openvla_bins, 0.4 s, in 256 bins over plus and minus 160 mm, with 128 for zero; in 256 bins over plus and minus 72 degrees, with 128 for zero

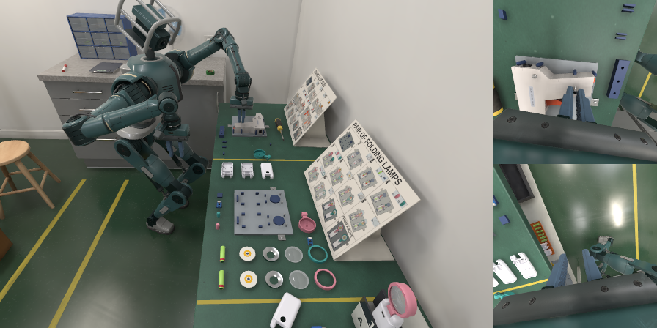R -268 -40 981, -3 79 62, -100 -6 2, 29. L -26 -228 1320, -4 79 61, -99 -9 6, 8. Base. Camera 695, 4 -79 -61

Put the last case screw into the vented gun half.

128 128 128 128 128 128 67 128 135 133 128 128 128 12 128 128 128
